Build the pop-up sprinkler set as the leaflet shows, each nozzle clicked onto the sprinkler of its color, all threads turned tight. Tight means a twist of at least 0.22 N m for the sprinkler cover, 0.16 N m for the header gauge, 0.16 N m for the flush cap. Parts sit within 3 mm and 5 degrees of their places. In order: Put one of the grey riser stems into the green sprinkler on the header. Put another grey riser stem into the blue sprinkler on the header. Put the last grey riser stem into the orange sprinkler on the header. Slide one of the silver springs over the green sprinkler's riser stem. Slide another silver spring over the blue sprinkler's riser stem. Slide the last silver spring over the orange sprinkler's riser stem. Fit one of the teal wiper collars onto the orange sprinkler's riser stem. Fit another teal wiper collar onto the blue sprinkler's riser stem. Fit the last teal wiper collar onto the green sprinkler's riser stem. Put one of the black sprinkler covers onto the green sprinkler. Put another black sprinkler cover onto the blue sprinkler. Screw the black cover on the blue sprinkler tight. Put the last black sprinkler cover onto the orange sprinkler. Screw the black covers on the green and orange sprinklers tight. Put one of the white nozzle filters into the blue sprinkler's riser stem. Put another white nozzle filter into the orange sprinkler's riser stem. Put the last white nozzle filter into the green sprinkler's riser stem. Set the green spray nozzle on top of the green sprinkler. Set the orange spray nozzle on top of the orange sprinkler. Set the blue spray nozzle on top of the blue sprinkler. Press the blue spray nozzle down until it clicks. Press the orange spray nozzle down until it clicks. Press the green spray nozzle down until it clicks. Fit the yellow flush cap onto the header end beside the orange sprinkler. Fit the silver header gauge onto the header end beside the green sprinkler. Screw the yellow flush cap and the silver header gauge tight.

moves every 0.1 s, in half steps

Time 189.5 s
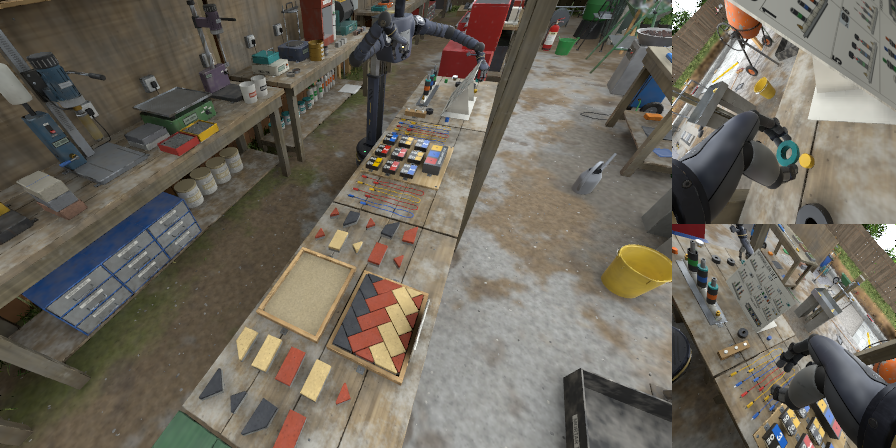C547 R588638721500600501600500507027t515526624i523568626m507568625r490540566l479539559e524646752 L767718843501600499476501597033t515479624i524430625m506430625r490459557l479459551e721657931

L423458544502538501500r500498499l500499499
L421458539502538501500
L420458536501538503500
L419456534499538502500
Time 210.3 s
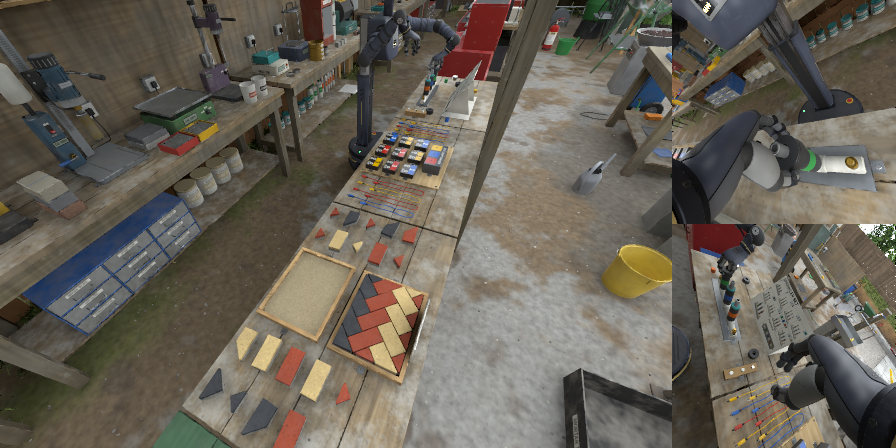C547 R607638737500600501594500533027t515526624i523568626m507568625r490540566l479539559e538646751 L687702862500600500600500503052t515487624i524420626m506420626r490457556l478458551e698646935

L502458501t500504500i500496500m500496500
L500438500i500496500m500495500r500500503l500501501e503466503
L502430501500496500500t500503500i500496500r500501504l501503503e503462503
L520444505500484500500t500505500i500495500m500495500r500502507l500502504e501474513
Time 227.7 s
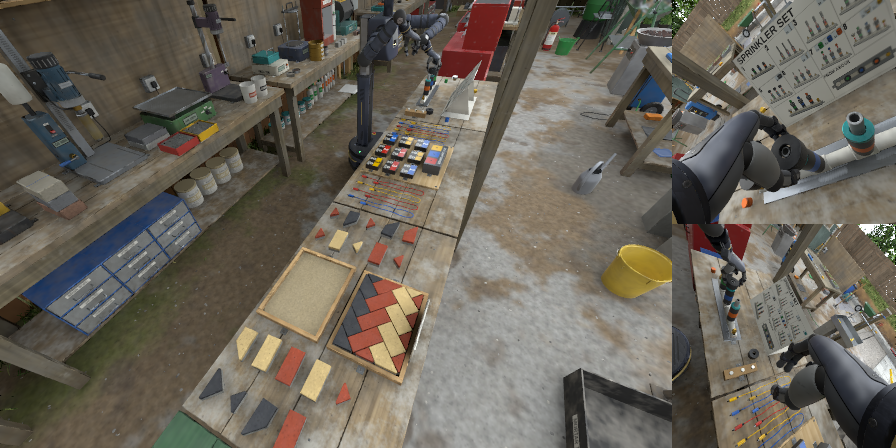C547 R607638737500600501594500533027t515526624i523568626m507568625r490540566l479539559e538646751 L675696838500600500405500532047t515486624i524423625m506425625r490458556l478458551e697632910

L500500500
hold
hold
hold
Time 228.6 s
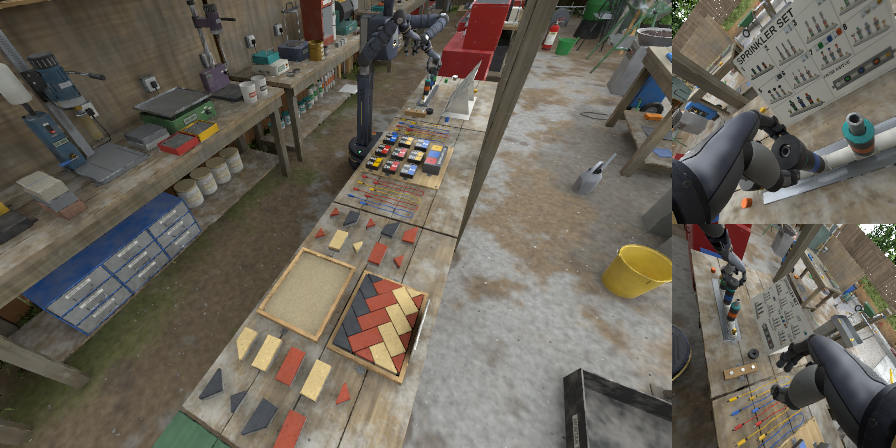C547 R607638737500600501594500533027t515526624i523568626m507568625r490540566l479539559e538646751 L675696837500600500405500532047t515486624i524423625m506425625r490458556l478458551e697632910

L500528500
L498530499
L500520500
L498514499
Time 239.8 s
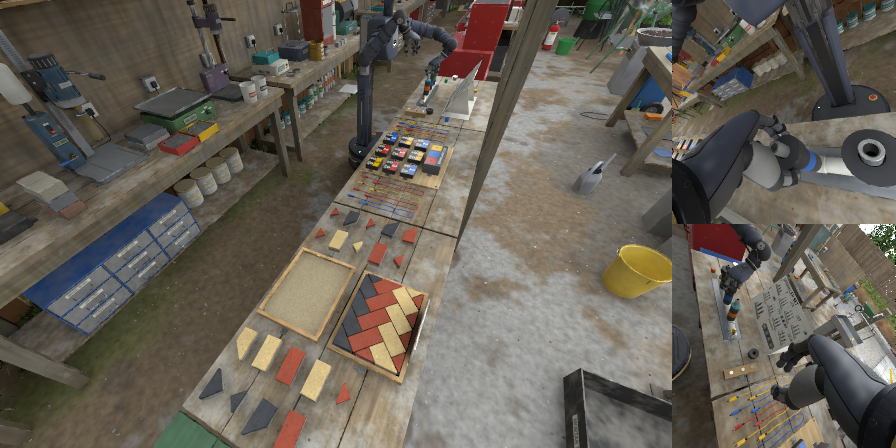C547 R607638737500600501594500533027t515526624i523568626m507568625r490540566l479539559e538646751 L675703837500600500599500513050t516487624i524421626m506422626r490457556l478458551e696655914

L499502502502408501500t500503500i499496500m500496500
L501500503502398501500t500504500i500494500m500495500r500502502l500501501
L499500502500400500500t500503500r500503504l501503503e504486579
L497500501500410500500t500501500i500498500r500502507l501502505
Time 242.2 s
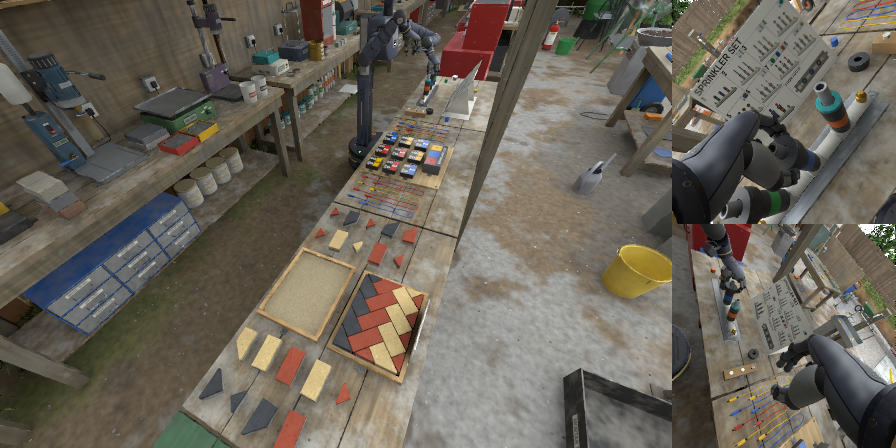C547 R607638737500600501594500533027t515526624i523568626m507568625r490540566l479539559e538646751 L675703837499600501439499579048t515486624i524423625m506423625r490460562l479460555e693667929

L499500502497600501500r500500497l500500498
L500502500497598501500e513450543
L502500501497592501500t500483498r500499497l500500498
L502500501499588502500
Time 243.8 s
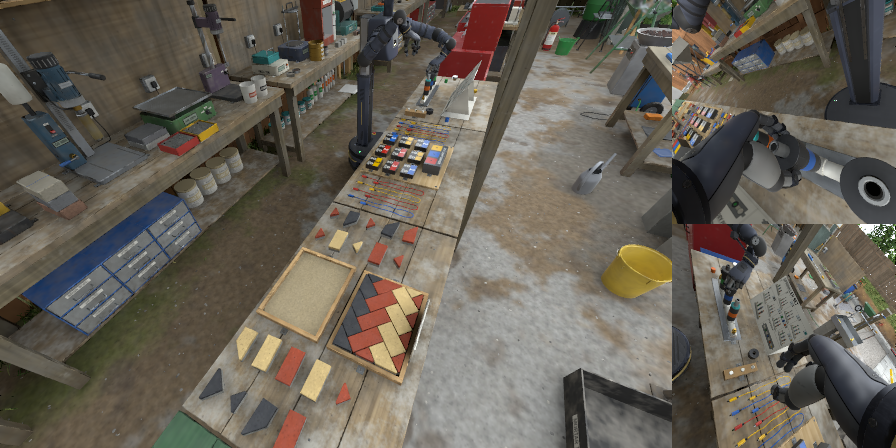C547 R607638737500600501594500533027t515526624i523568626m507568625r490540566l479539559e538646751 L675704837500600500590500544054t516489625i524420626m506419625r490459556l478459552e696657923

L499498502500400500500i499496500l500500503
L498500499500406500500t499501500r500501506l501501503
L498500499500412500500r500501504l501503504
L498500499499414502500l501502503e490526533
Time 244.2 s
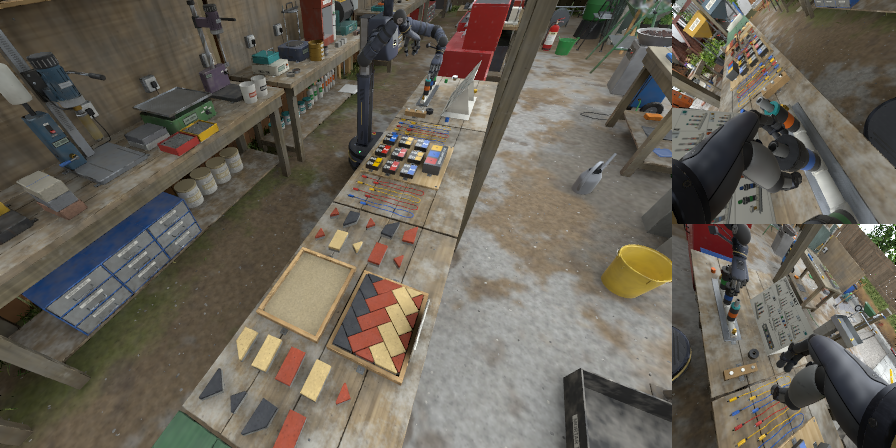C547 R607638737500600501594500533027t515526624i523568626m507568625r490540566l479539559e538646751 L675704837500600501538499592060t515491625i523416626m506416625r490460561l478461555e696655937

L498500499499412502500r500500502l501501503e476572515
L500500500502406501500r500500502e474576495
L502500501503402499500r500500502
L501500498501400498500r500500502l500500501
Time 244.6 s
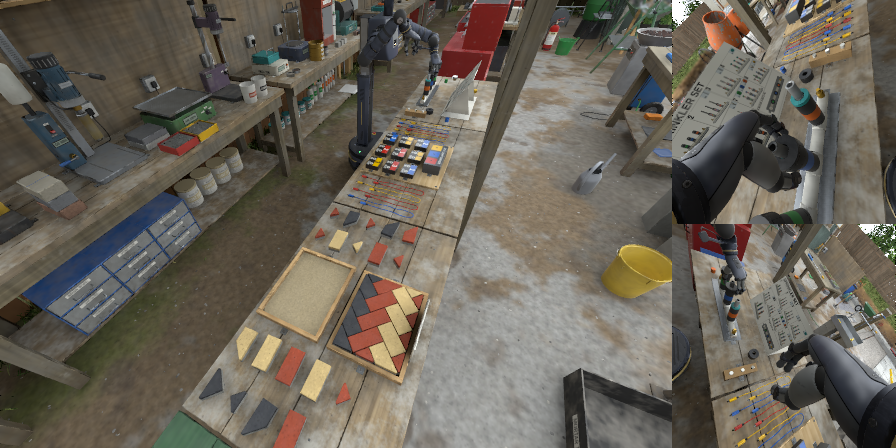C547 R607638737500600501594500533027t515526624i523568626m507568625r490540566l479539559e538646751 L675704837499600501470499595060t515491625i523416626m506416625r490460564l479462558e692669936

L501500498501398498500m500501500r500500502l500499502e490530430
L501500498503396499500t500495500i500505500m500505500r500500502
L501500498503396499500e479528401
L500500500503424499500t500495500i500505500m500505500
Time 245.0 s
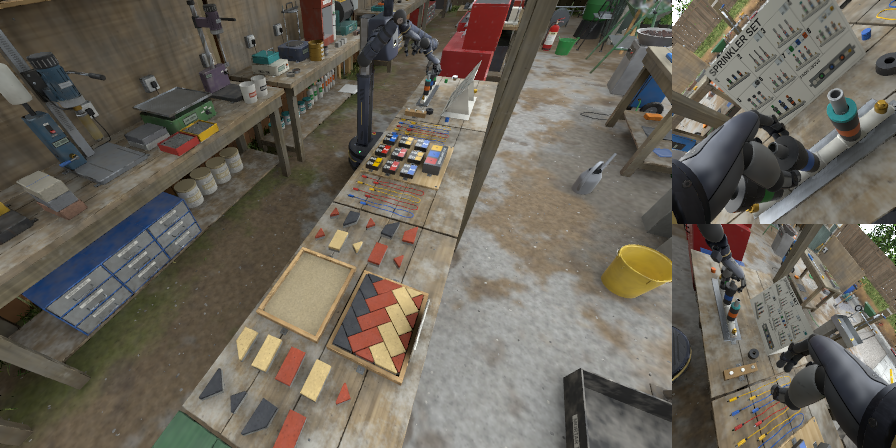C547 R607638737500600501594500533027t515526624i523568626m507568625r490540566l479539559e538646751 L675703837499600499412499547053t515488625i523420626m506420625r490460566l479461560e688676919

L499500502503466499500t500501500i500505500m500505500
L499502502t500501500i500505500m500505500
Lt500500499i500501500m500501500
Lt501492499i500503499m500503499r500500499l500500499
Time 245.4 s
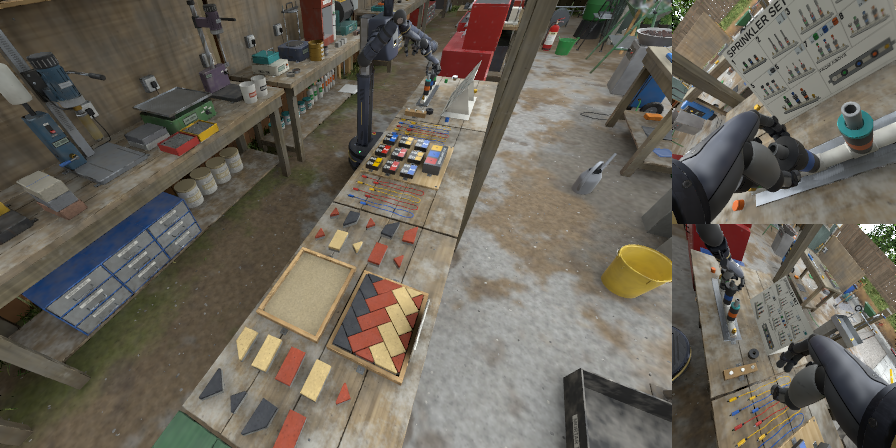C547 R607638737500600501594500533027t515526624i523568626m507568625r490540566l479539559e538646751 L675703837499600499406500533051t515488624i524423626m507422626r490460566l479461560e687677915

L497502501503526499500t501485499i499506499m500506498r500500497l500500497
L500502500502568501500t501482498i499509499m499509498l501500497
L499502502499596502500r500500497e527464591
L501502503497604501500t501482498i500510499m500510498r500500497l501499497
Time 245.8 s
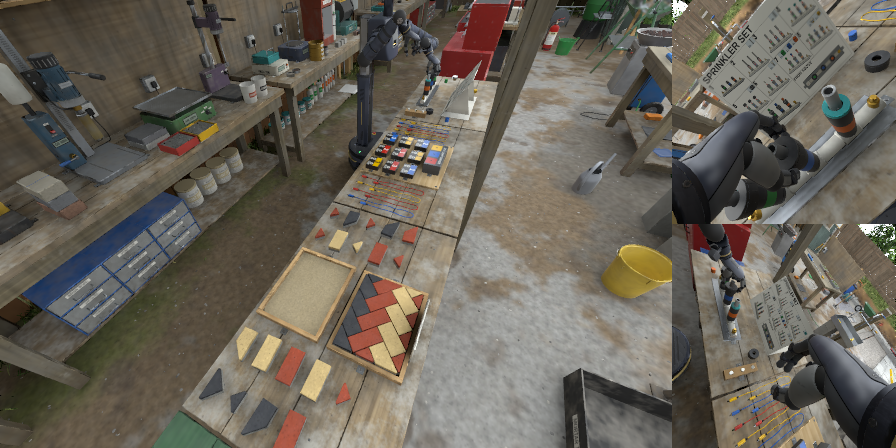C547 R607638737500600501594500533027t515526624i523568626m507568625r490540566l479539559e538646751 L674704837499600501428499570047t515486624i523423625m506423625r490460563l479461557e690672926

L501502503500602500500
L502502501500600500500t499483497r500500497l500500498
L500502500499598502500r500500497l500500498e515452535
L502502501499592502500
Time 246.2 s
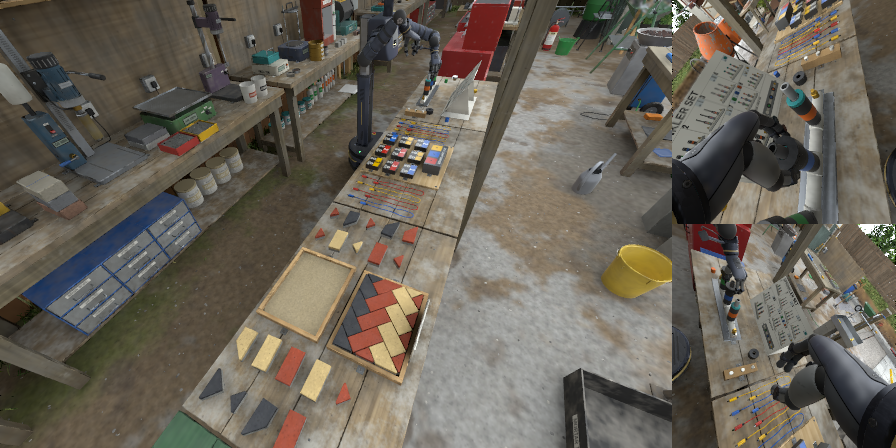C547 R607638737500600501594500533027t515526624i523568626m507568625r490540566l479539559e538646751 L674704837500600501497499600047t515486624i524424626m506423625r490460560l479460554e694663938

L504502502499590502500r500499497l500499498
L502502501499590502500
L503502499499590502500
L503502499499596502500r499499499l500499499
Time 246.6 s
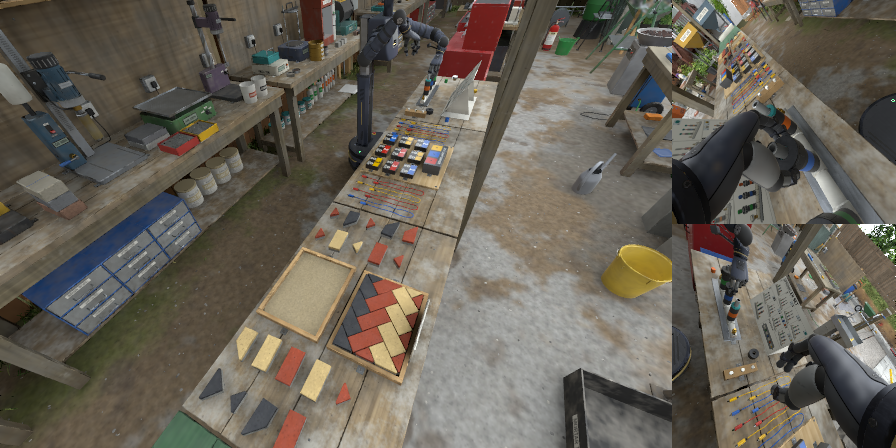C547 R607638737500600501594500533027t515526624i523568626m507568625r490540566l479539559e538646751 L674704837500600501560500580047t515486624i524424626m507423625r490459557l479459552e695660933

L503502499499602502500
L503502499500604500500
L503500499500600500500t500486498i499508498m500508498r500499499
L501500498500564500500t500495500i499503500m500503500r500499500e495486438
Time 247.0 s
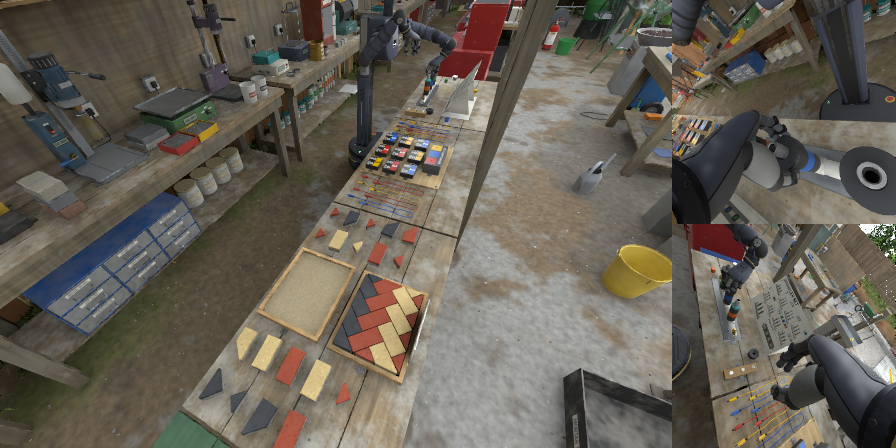C547 R607638737500600501594500533027t515526624i523568626m507568625r490540566l479539559e538646751 L674704837500600500599500516047t515486624i525424626m507423625r490458556l478458551e694660915

L502500496502518501500t500501500i500499500m500499500r500501500
L501500498502466501500t499502500i500498500m500498500r500501500
L500502500500422500500t498503500i500497500m500497500
L502502501500402500500t499504500i500497500m500496500e506508588
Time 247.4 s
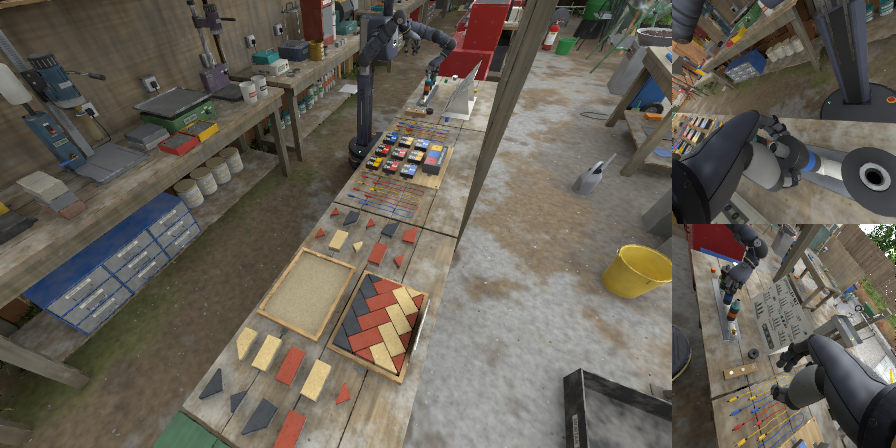C547 R607638737500600501594500533027t515526624i523568626m507568625r490540566l479539559e538646751 L675704837500600500594500535053t516488624i525421626m507420626r490459556l478458551e695660920

L502500501500398500500i499494500m500495500r500501504l500500502
L497498501500402500500t500502500l500501503
L497498501500408500500i499497500r500501507
L498500499500410500500l501502505e493514541
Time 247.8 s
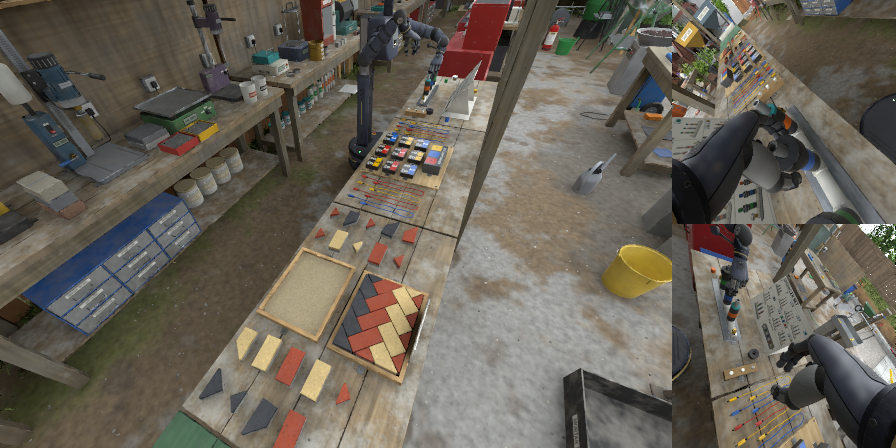C547 R607638737500600501594500533027t515526624i523568626m507568625r490540566l479539559e538646751 L675704837500600500545500589061t515491624i524415626m507416626r490460561l478459554e695659936

L498500499499410502500r500500504e485538524
L500500500499408502500l500500503
L500500500502406501500t500499500r500500502l500500502
L501500498503402499500
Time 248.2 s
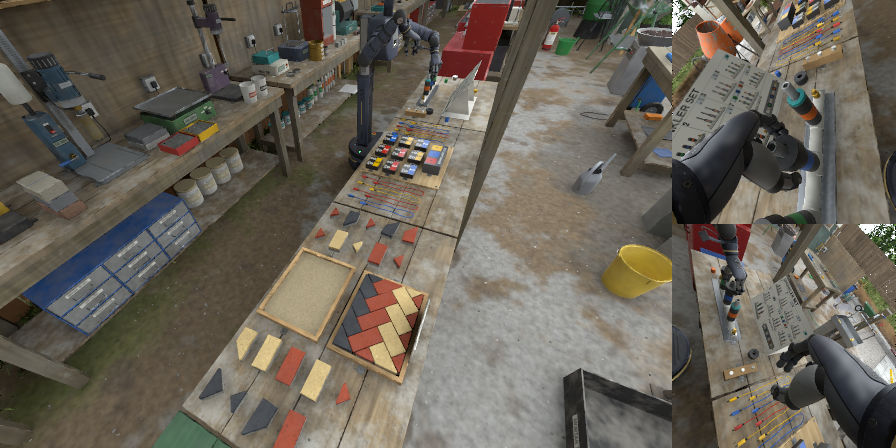C547 R607638737500600501594500533027t515526624i523568626m507568625r490540566l479539559e538646751 L674704837499600500478499597061t515491624i524415626m507416626r490460565l478460558e692667937

L501500498501398498500
L501500498501396498500t500495500i500504500m499505500
L501502498503396499500
L500502500503408499500t500495500i500504500m500505500
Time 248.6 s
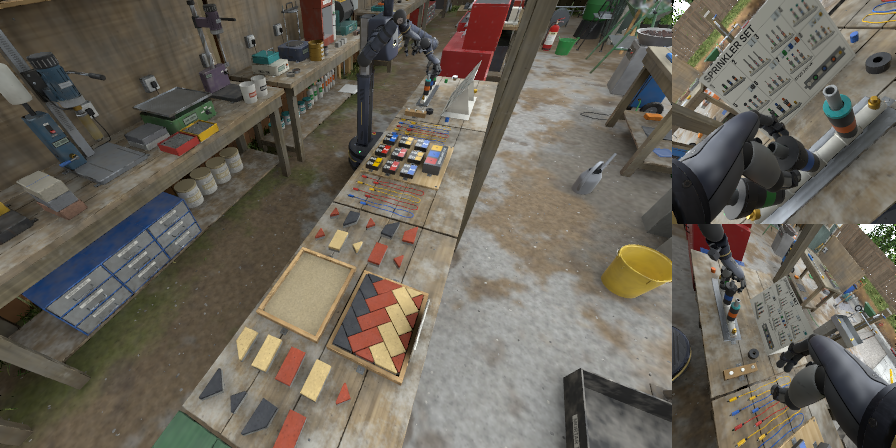C547 R607638737500600501594500533027t515526624i523568626m507568625r490540566l479539559e538646751 L675704837499600499416499554054t515488624i524418626m506419626r490460566l478461559e688675922

L500500500503448499500t500501500i500505500m500506500
L500500500503484499500t500501500i500505500
Li500505500m500500499
Li500502500
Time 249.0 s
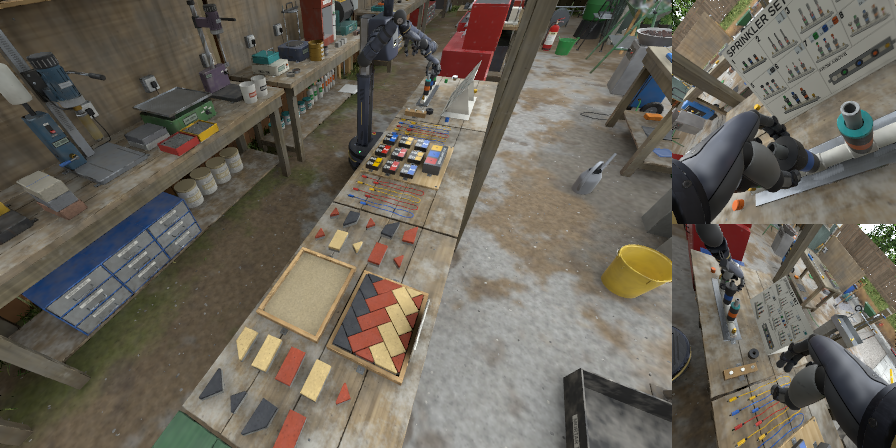C547 R607638737500600501594500533027t515526624i523568626m507568625r490540566l479539559e538646751 L675704837500600500406500533051t515488624i524423626m506422626r490460566l478461559e686678915

L499500502502514501500t500494500i500503500m500504499
L499502502502552501500t501487499i499506499m500508499r500500497l501500498
L499502502500588500500t501482497i499509498m500510498e527468582
L499502502499602502500r500500497l501500497
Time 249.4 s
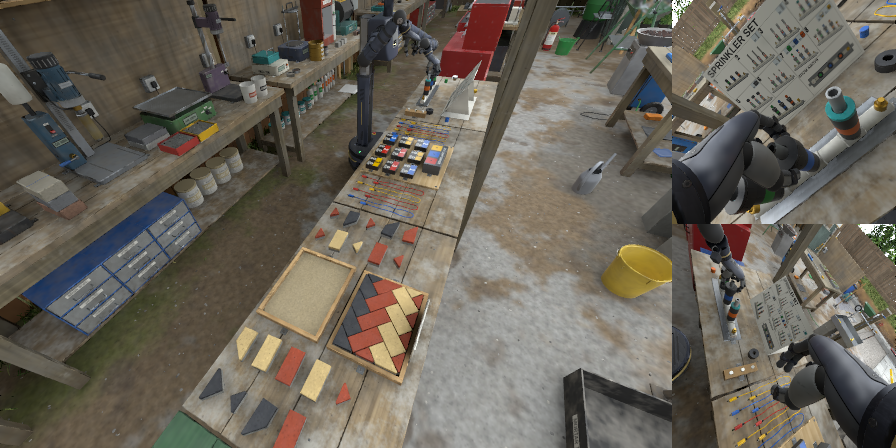C547 R607638737500600501594500533027t515526624i523568626m507568625r490540566l479539559e538646751 L675704837500600501423499564047t516486624i524424625m506423625r490460564l479461558e689674924

L499500502499602502500t500482497i499510498m500510498r500500497
L499500502497600501500r500500497l500500498
L499500502497600501500r500500497l500500498e516450547
L501500503499596502500
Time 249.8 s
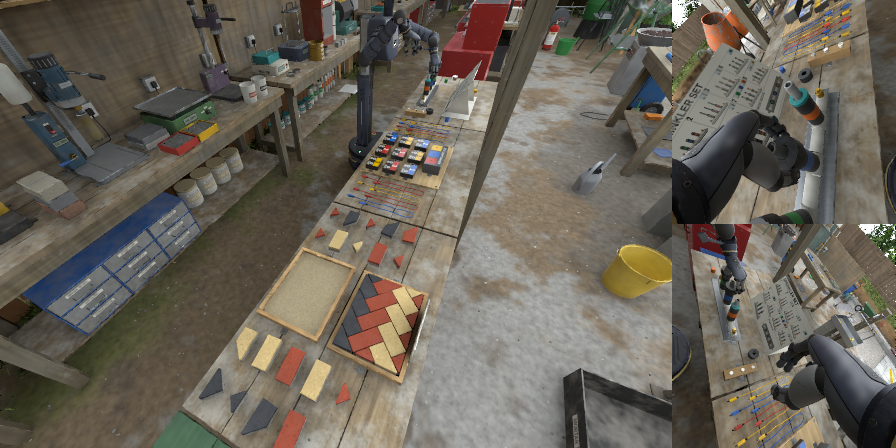C547 R607638737500600501594500533027t515526624i523568626m507568625r490540566l479539559e538646751 L674704837500600501490499599047t516485624i524424625m506423625r490460561l479461555e693665938

L502500501499590502500r500499497l500499498
L502500501497590501500
L503500499497590501500
L503500499499592502500r500499498l500499498
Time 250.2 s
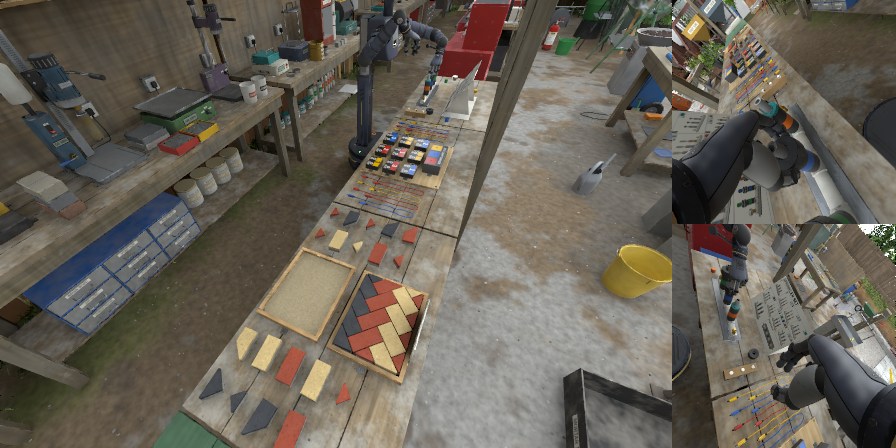C547 R607638737500600501594500533027t515526624i523568626m507568625r490540566l479539559e538646751 L674704837500600500555500584047t516485624i524424625m506423625r490460558l479460553e695661934

L503500499500600500500
L503500499500604500500
L503500499500604500500t498483498r499498499l500499499e494486405
L501500498499580502500t499491499i500505499m500505499r500499500
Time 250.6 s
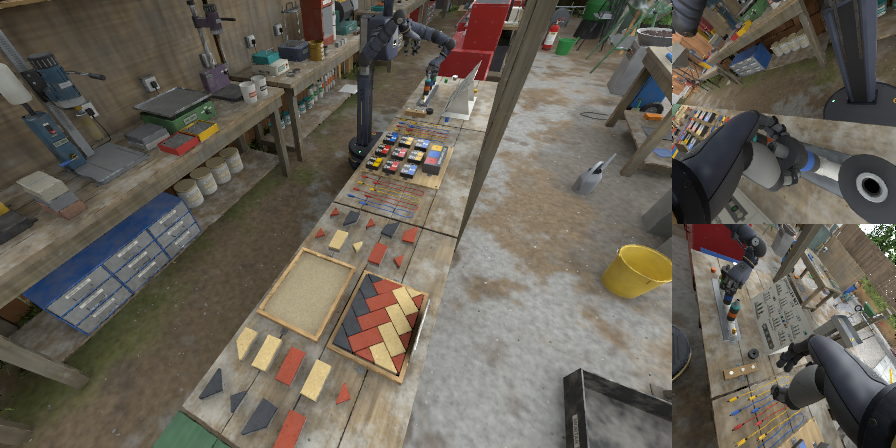C547 R607638737500600501594500533027t515526624i523568626m507568625r490540566l479539559e538646751 L674704837500600500597500523047t516485624i524424625m506423625r490459556l478458551e694660917

L501500498501538503500t499500500i500501500m500501500r500501500l500500501
L501500498502486501500t500501500i500498500m500498500r500501501l500501501
L503500499501438498500t499502500i499497500m500497500
L502500501501408498500t500503500i499496500m500496500e509506583
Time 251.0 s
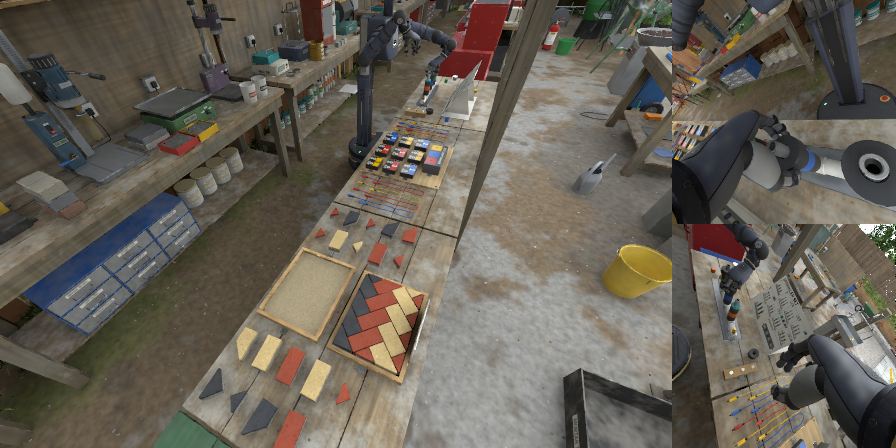C547 R607638737500600501594500533027t515526624i523568626m507568625r490540566l479539559e538646751 L675704837500600500596500528052t516487624i524421625m507421625r490459557l478459552e694661918

L501500503500398500500t500505500i499495500m500494500r500500502l501500501
L499500502499400502500t499503500i500495500m500496500r500500504l501502503
L498500499499406502500t499501500i500497500r500501503l501502503
L498500499500410500500r500501506l501501506
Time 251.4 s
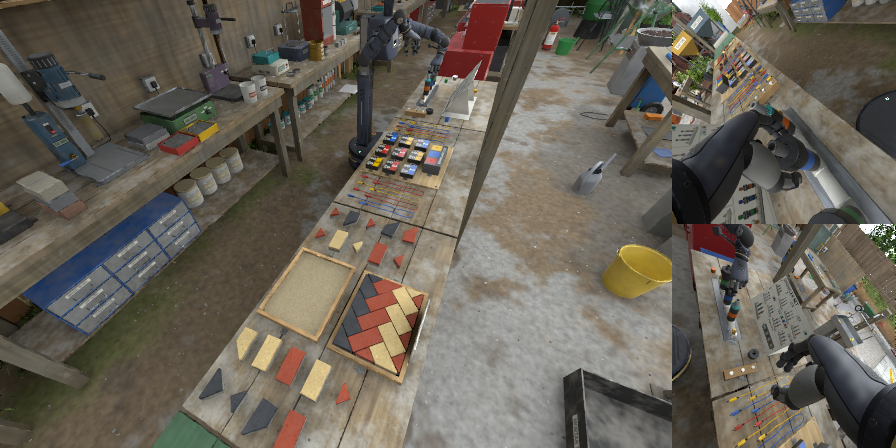C547 R607638737500600501594500533027t515526624i523568626m507568625r490540566l479539559e538646751 L675704837500600500551500586061t516491624i524416625m507416625r490459560l479461554e695661935

L498500499502408501500e486532531
L498500499500406500500r500500504
L500500500500404500500
L500500500500402500500r500500501l500500501
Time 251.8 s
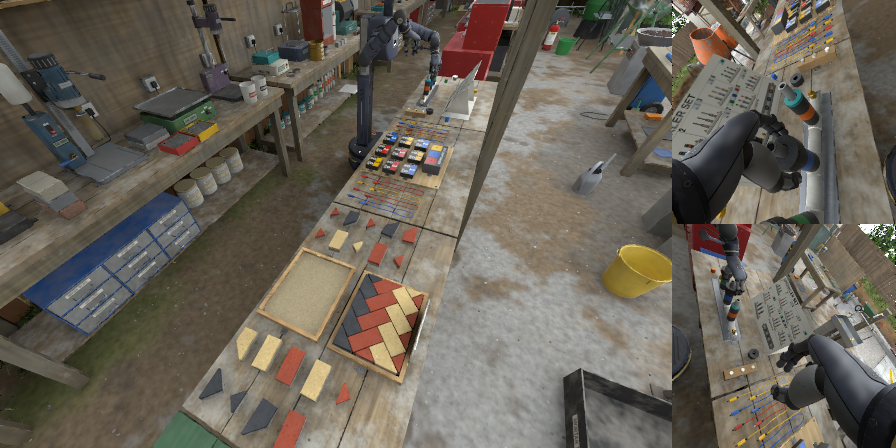C547 R607638737500600501594500533027t515526624i523568626m507568625r490540566l479539559e538646751 L675704837499600500483500599060t515491624i523416625m507416625r490460565l479461559e692667938

L501500498500398500500
L501500498503396499500t500496500i500504500m500504500
L501500498503396499500t500495500i500505500m500505500
L501500498503402499500t500495500i500505500m500505500
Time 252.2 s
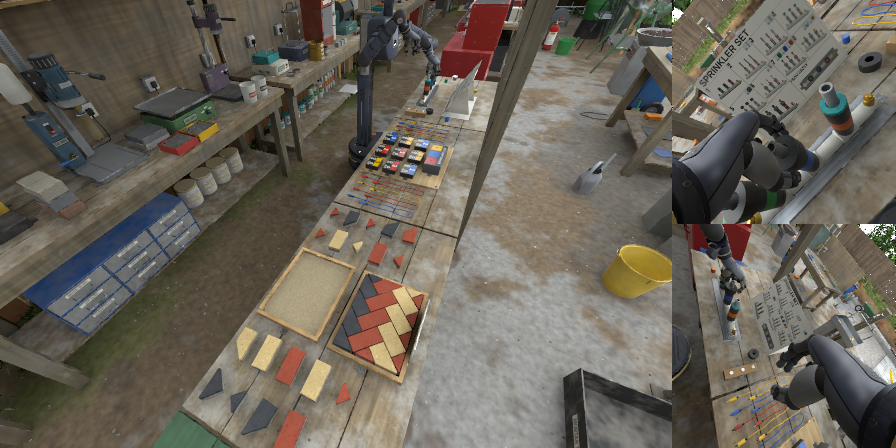C547 R607638737500600501594500533027t515526624i523568626m507568625r490540566l479539559e538646751 L675704837499600499419500559054t515488624i523419625m507419626r490460566l479461560e688676923

L500500500503436499500t500496500i500505500m500505500
L499500502503474499500t500501500i500505500m500505500
L501502503i500505500m500501500
Lt500496500i500501500m500502499
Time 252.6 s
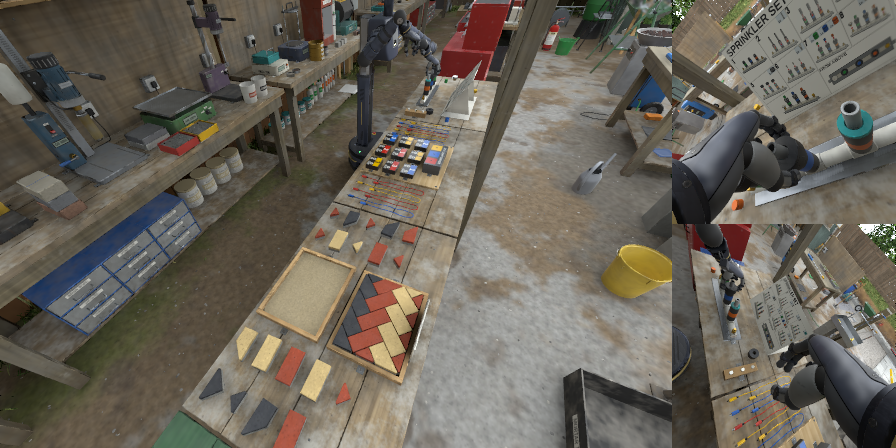C547 R607638737500600501594500533027t515526624i523568626m507568625r490540566l479539559e538646751 L675704837499600499405500533050t515488624i524423625m507422626r490460566l479461560e685679915

L499502502502506501500t500488499i500504499m499505498r500499498l500500498
L497502501502540501500t501482498i499507499m499509498r500500497
L499502502500580500500t501481497i499509499m500510498r500500497l501500497
L501502503500600500500t501481497i499511499m500511498r500500497e529460592
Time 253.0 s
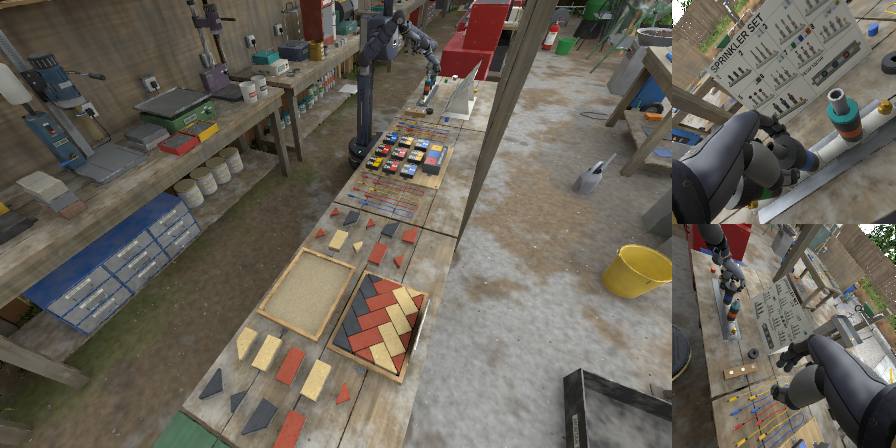C547 R607638737500600501594500533027t515526624i523568626m507568625r490540566l479539559e538646751 L674704837499600500420499560047t515485624i524423625m506422625r490460563l479461557e688676923

L501502503500602500500r500500497l501499498
L501502503499602502500t499481497r500500497l500500498
L502502501499600502500r500500497l500500498
L502502501499596502500e516452527
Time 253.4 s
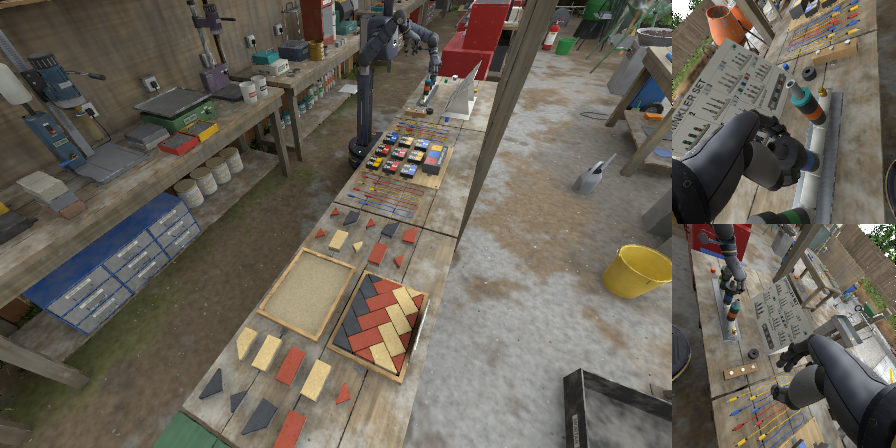C547 R607638737500600501594500533027t515526624i523568626m507568625r490540566l479539559e538646751 L674704837500600501484499599047t516485624i524424625m506423625r490460560l479460555e692667937

L502502501499592502500r500499497l500499498
L504502502499590502500
L503502499499590502500
L503502499499590502500r499499499l500499498
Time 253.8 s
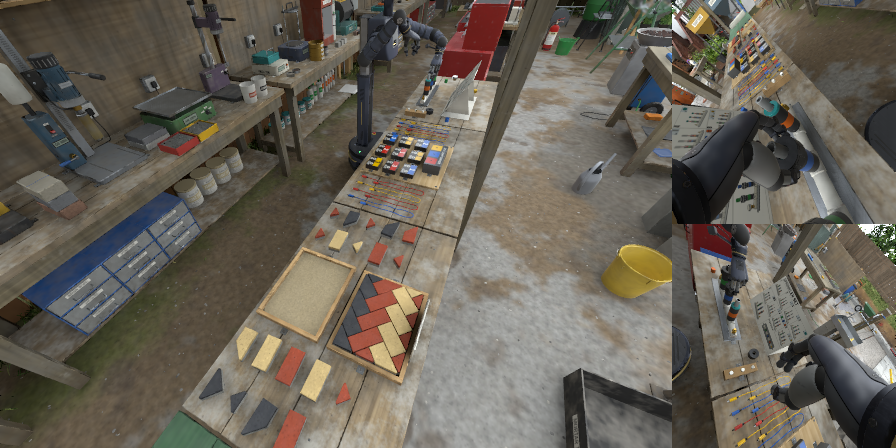C547 R607638737500600501594500533027t515526624i523568626m507568625r490540566l479539559e538646751 L674704837500600501551500586047t516485624i524424626m506423625r491459557l479459553e695661935

L503502499500596500500
L503502499500602500500
L503502499499604502500r500498499
L503500497499592502500t499487498i499506499m500507498r500499500
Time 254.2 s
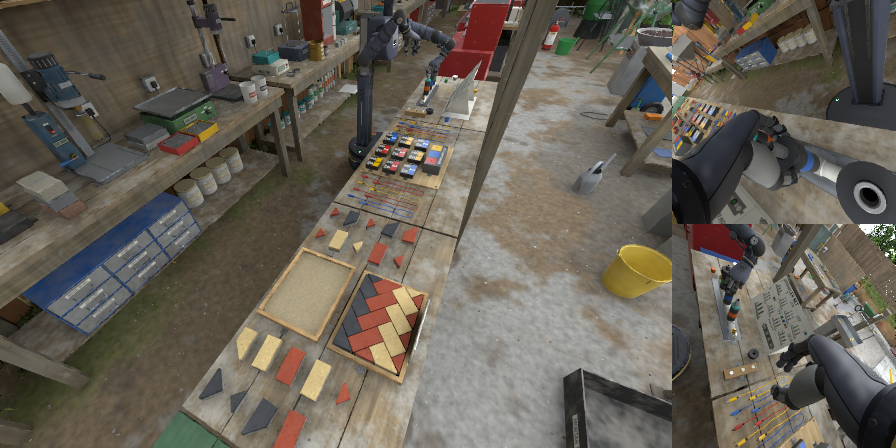C547 R607638737500600501594500533027t515526624i523568626m507568625r490540566l479539559e538646751 L674704837499600500596501529047t516485624i524424626m506423626r490458556l478458551e694661919

L502500496500552500500t500497500i500502500m500502500r500501500
L501500498500504500500t500501500i500499500m500499500e501492492
L501500498500458500500t499502500i500498500m500498500
L501502498503426499500t499503500i500497500m500496500
